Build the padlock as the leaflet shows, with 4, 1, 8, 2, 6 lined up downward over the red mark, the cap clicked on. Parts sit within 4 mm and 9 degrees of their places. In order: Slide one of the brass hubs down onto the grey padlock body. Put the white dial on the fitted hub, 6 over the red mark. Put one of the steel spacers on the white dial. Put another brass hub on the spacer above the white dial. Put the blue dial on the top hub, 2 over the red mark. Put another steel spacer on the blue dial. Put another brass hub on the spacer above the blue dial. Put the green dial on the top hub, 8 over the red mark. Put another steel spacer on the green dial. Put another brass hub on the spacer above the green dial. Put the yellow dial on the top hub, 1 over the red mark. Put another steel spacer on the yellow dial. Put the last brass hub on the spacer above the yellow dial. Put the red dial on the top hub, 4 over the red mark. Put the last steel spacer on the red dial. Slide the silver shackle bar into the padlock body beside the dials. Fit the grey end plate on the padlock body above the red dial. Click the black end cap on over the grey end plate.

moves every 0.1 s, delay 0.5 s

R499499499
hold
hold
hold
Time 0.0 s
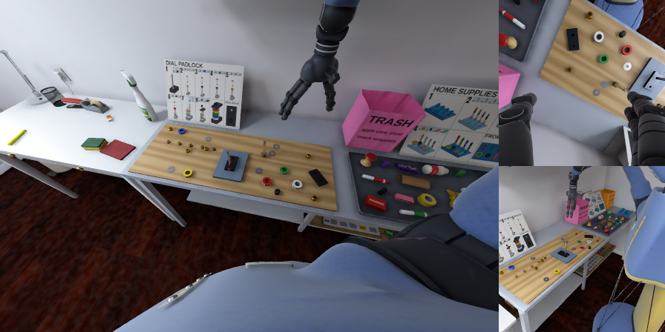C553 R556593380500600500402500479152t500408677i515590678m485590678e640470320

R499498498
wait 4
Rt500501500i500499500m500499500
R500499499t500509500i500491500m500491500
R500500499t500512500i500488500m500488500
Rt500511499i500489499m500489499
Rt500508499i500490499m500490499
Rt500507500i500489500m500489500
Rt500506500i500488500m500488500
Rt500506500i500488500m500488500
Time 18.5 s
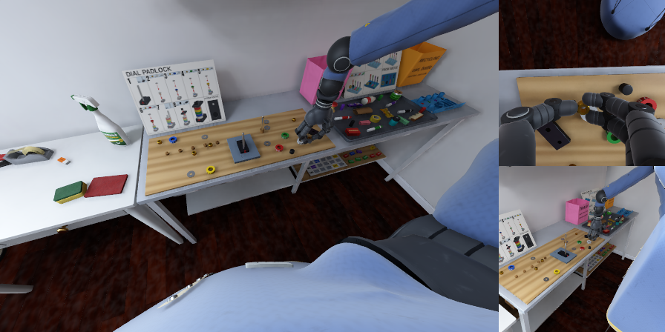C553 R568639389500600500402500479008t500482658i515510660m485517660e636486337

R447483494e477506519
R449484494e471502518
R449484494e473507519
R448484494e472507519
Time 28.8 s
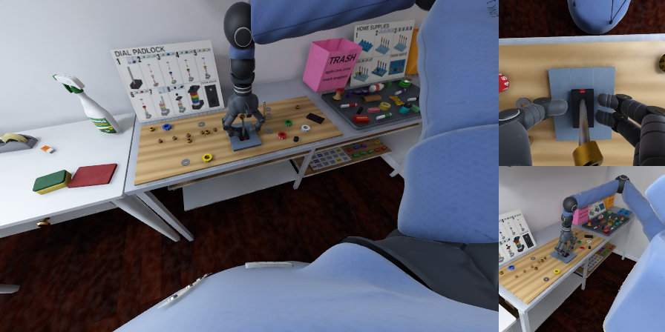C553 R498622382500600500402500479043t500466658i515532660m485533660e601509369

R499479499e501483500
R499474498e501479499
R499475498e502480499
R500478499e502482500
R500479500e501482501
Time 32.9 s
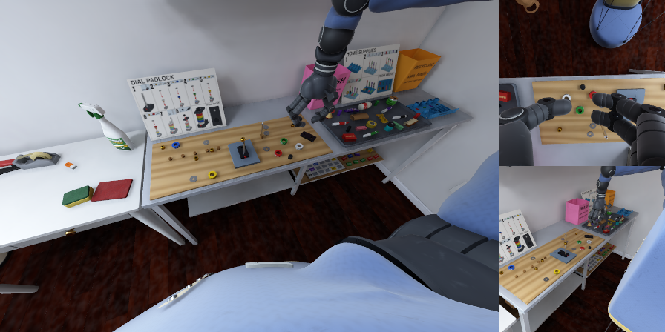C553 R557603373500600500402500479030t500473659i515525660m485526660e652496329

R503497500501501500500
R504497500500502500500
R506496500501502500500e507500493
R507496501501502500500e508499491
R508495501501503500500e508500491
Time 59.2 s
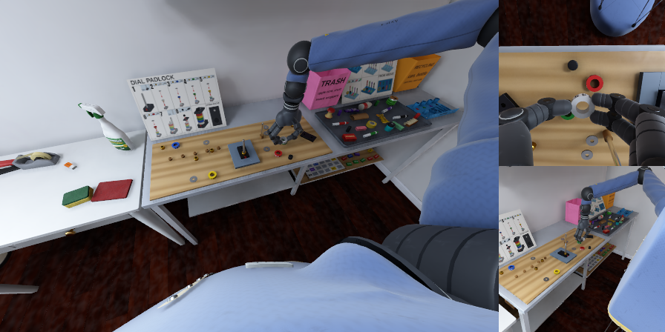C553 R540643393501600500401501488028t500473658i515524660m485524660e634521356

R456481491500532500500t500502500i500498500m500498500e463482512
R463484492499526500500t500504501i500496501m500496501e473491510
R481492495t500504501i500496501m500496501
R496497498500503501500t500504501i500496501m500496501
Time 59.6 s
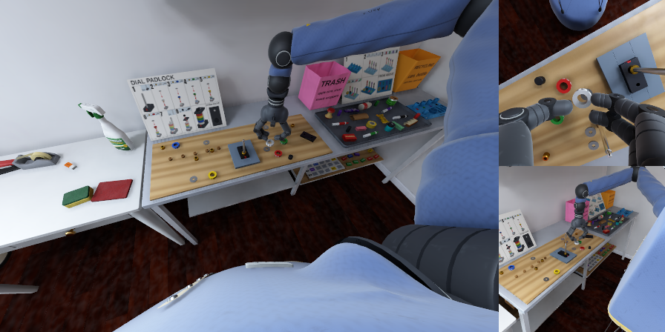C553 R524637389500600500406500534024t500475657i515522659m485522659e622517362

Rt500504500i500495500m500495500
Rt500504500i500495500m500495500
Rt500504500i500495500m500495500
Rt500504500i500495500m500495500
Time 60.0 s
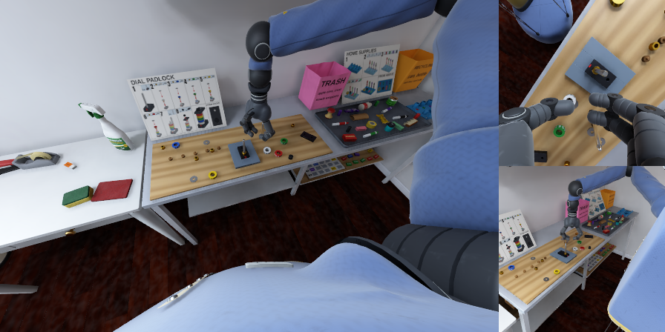C553 R510631387501600500423501564017t500479658i515518660m485518660e610511366

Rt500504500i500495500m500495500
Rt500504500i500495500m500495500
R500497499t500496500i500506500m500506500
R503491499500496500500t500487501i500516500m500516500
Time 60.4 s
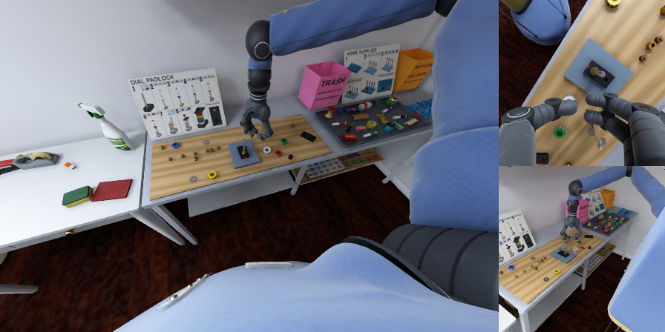C553 R510631387500600500423500564007t500483659i515513660m485513660e611511366

R507485500501491500500t500481501i500520500m500520500
R513486502502480500500t500485501i500517500m500517500
R518492503502471500500e516494490
R520498503502466499500e515497491
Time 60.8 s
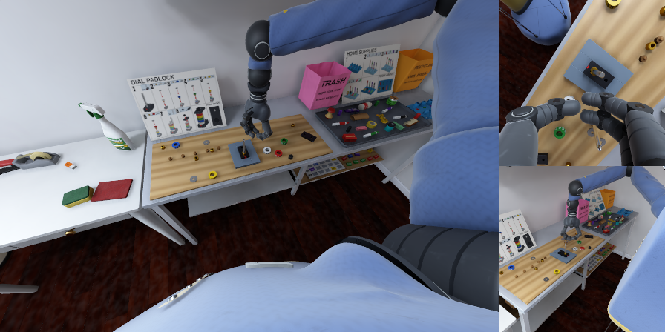C553 R510631387500600500423500564000t500486659i515509660m485509660e611511366

R518501503502464499500e514498492
R514506501502465499500t500500499e512501494
R511509501502465499500e510503496
R508512500503465498500e505505499
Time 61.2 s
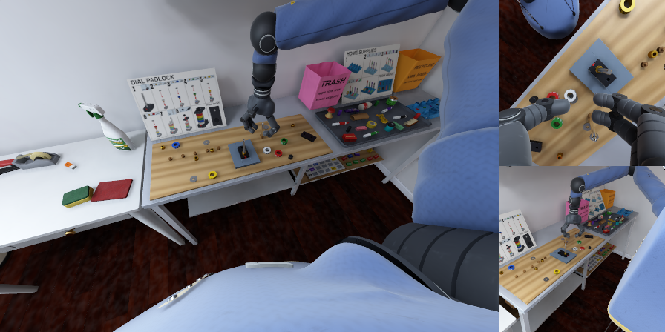C553 R516627388499600501409499542039t500468660i515530660m485530660e616508362

R506513500503465498500e503505500
R504514500502465498500e501505501
R503515499502465498500e500506502
R501515499502465498500e499506503
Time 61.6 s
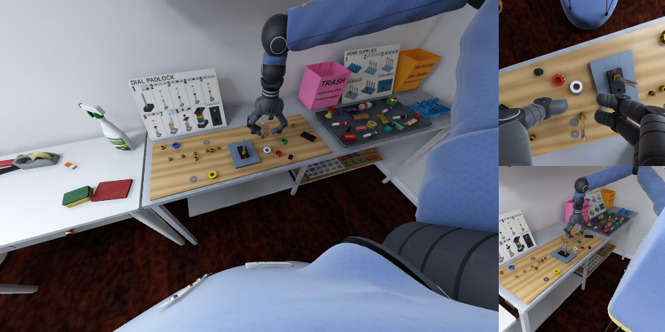C553 R522629389499600504400500492042t500467659i515531660m485531660e621507359

R501516499502465497500e499507504
R500516499503465497500e499505503
R500517498503465497500e499505503
R500518498502465497500e500510504
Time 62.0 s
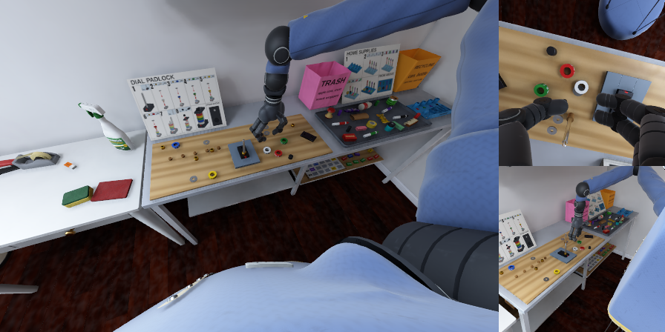C553 R524636390500600506418503444042t500467659i515531660m485531660e621508360

R499520498502467497500e504526507
R500520499502476498500e506528506
R500517499501486499500
R499509499
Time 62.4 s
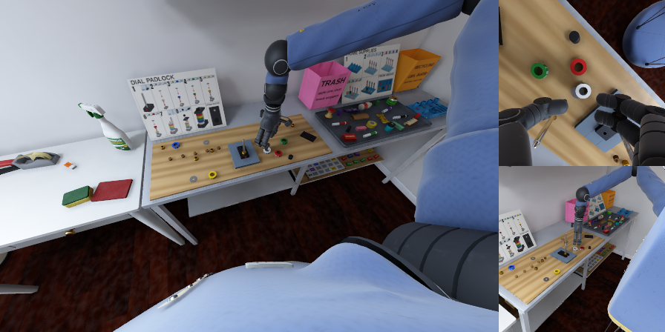C553 R525643390501600509456509411042t500467659i515531660m485531660e619510361

R498501499500498500500
R499498498
hold
R500499499
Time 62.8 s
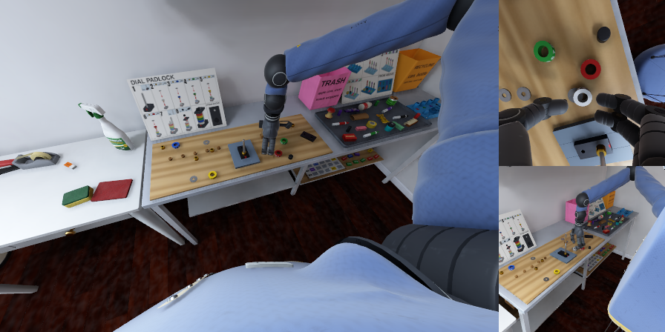C553 R525652390500599511491511401042t500467659i515531660m485531660e620518364

hold
hold
hold
hold
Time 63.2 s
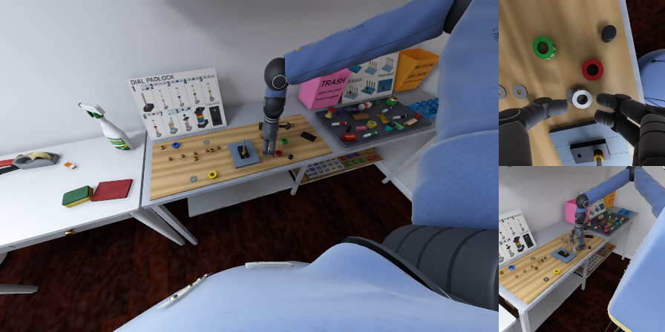C553 R525652390500599511493511401042t500467659i515531660m485531660e620518364

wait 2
R499505500
R499512501501500499500
R499515501
R499512501
R499508500
R499505499
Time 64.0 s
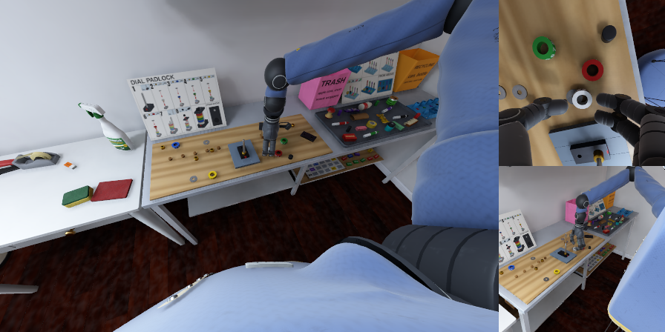C553 R525653390500599511493511401042t500467659i515531660m485531660e620519364

hold
hold
Rt500505500i500496500m500496500
Rt500506500i500495500m500495500
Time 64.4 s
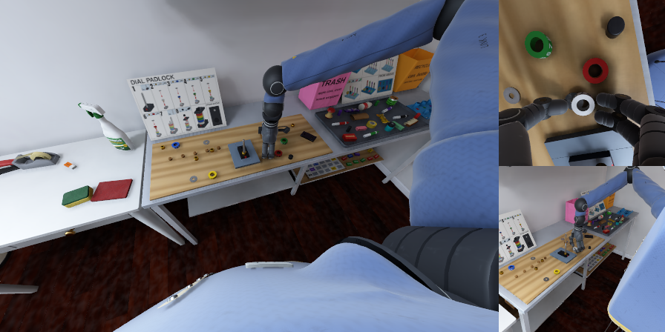C553 R525659391501599511493511401042t500467659i515531660m485531660e618522366

Rm500495500
R500499499t500503500i500495500m500495500
Rt500502500i500495500m500495500
Rt500497500i500495500m500495500
Rt500499499i500500499m500500499
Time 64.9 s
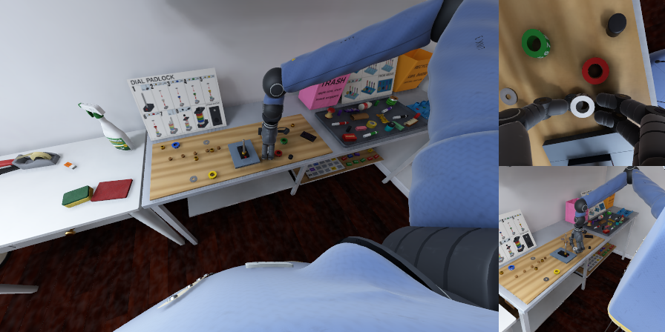C553 R525660391501599511493511401038t500469659i515530660m485530660e618523366

R499499500t500502498i500500499m500500499
R499498500
R499493499t500504499i500498500m500498500
R499486498500501500500
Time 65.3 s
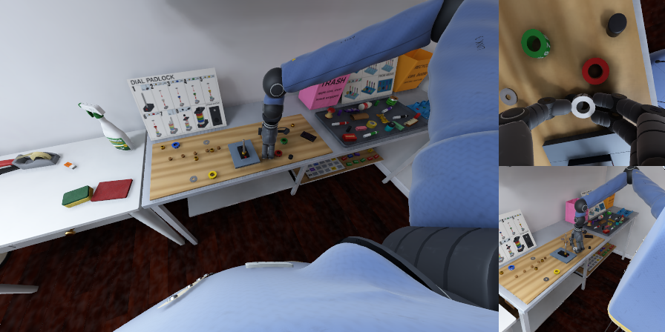C553 R525660391501599511493511401029t500473659i515525660m485524660e618523366

R496474498499505500500e501486496
R492464498498510501500i500497499m500497499e499481495
R486456498498516501500e497477495
R483453496497520501500e494479496
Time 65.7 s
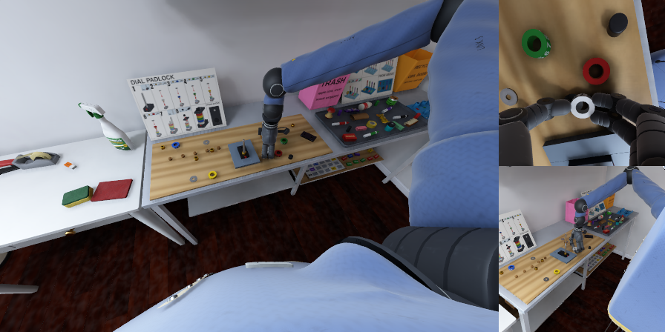C553 R525660391501599511493511401029t500473658i515525659m485524660e618523366

R478455496496522502500e489481498
R473461495496522502500
R463470494496523501500
R457479493496522500500
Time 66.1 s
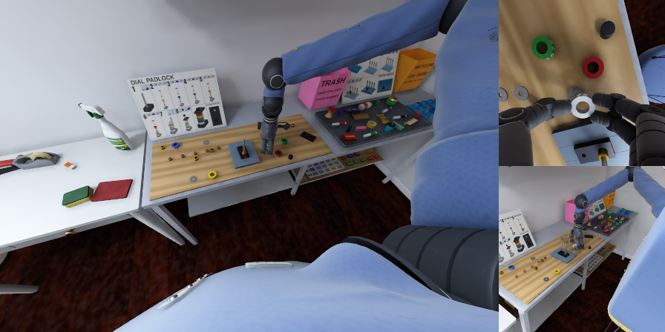C553 R523648391500600510483510402028t500473658i515524660m485524660e618515364

R456489492496519500500e463497514
R461495493497515500500e468500512
R472498493498509501500e477503508
R482499495499505501500
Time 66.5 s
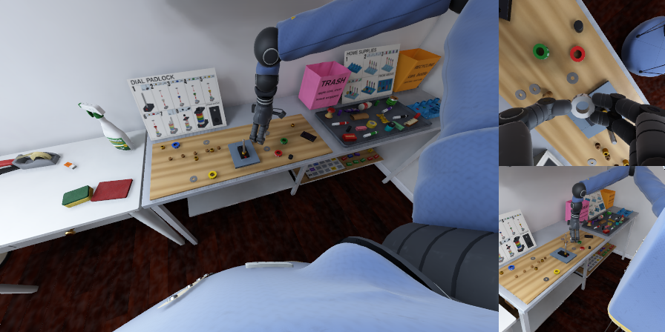C553 R513631389500600505453505412028t500473658i515524660m485524660e610507365

R491498497
hold
hold
hold
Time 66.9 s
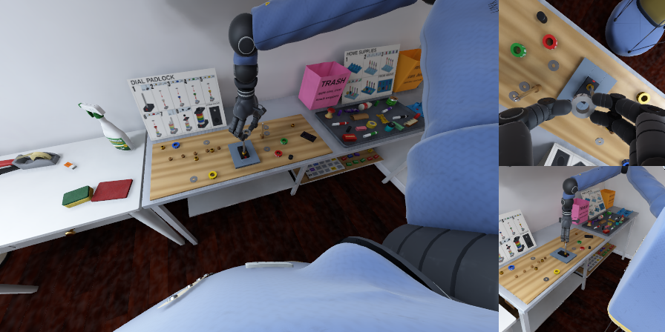C553 R496627386501600500432501427028t500473658i515524660m485524660e597506369

hold
hold
hold
hold
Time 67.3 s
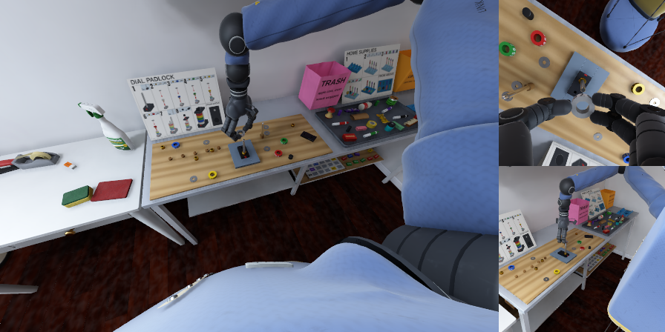C553 R493627386500600500430500429028t500473658i515524660m485524660e595506370

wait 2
R504503495
R509510491
R509519490500499500500
R506526493500498500500
R502531496500498500500e498519507
R500533498501498500500
R499532498501498500500
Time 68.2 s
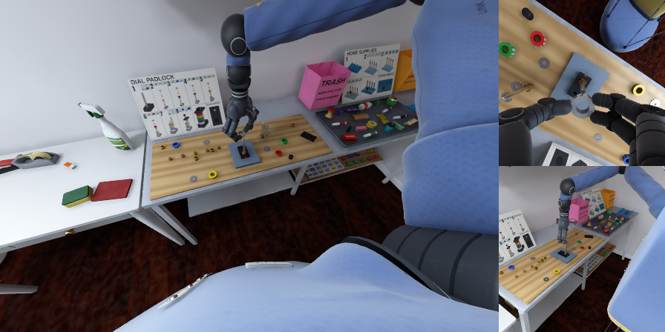C553 R495629384500600500430500429028t500473658i515524660m485524660e597508370

R499528498
R500520499500499500500
R500512499
R499507499
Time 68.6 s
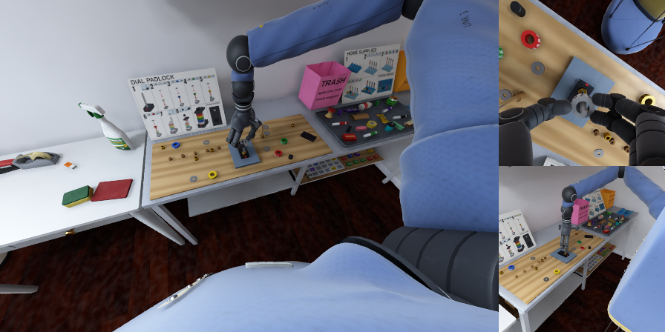C553 R497642382500600500432500427028t500473658i515524660m485524660e596515372

R499505499
hold
hold
hold
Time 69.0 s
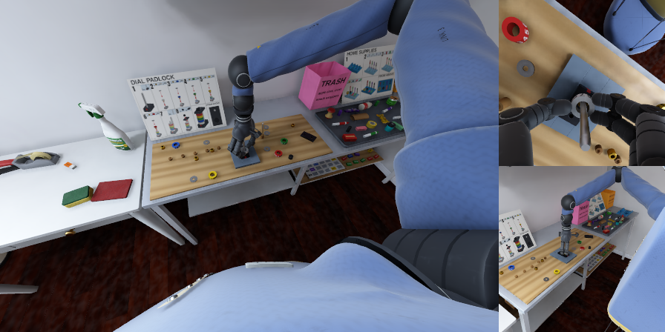C553 R497652382500600500433500426028t500473658i515524660m485524660e595522374

R499502498
R499505499t500502500e499503501
R500504499t500501500i500499500m500499500
Rt500499500i500501500m500501500
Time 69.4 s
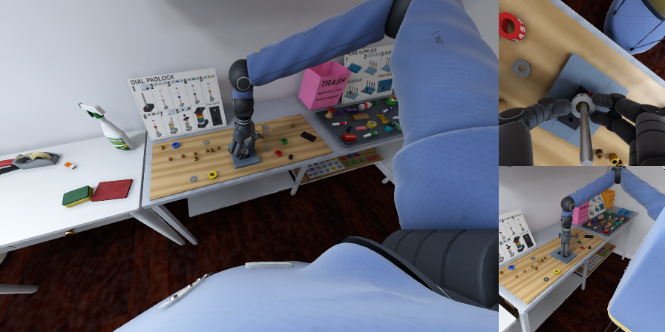C553 R497653382500600500433500426028t500473658i515524660m485524660e595523375

Rt500498500i500502500m500502500
R499499499t500496500i500504500m500504500
hold
Ri500503500m500504500
hold
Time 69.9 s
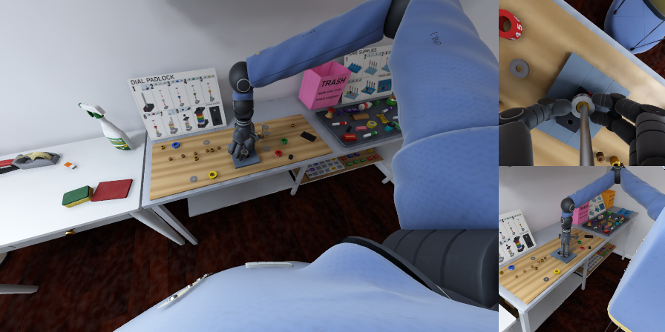C553 R497655382500600500433500426029t500473658i515524660m485524660e595523375

hold
hold
hold
hold
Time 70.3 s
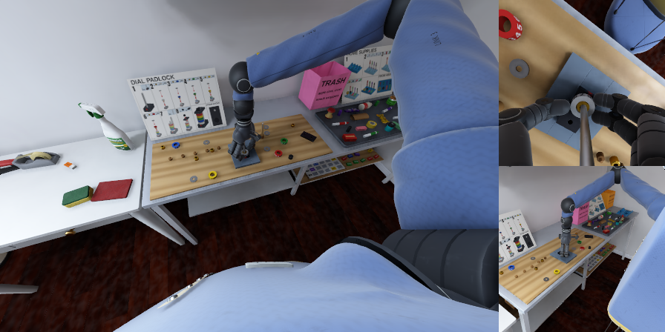C553 R497655382500600500433500426036t500469658i515528660m485527660e595523375

R499491499
R499480499
R499466499
R500457499t500503500i500498500m500497500e507475491
R500453498t500504499m500498499e506471489
R500453499t500503500i500498500m500497500
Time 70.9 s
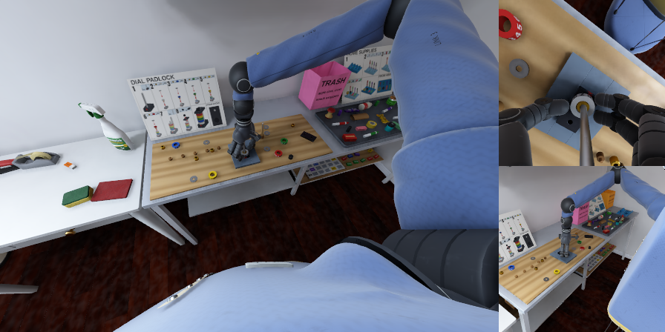C553 R497654382500600500433500426038t500469658i515529660m485530660e595523375

R506463502500499500500m500499500
R515474507500498499500t500502499i500498499m500498499
R528488512500496499500t500498500i500499500m500499500
R538499517500494500500t500500501e533503488
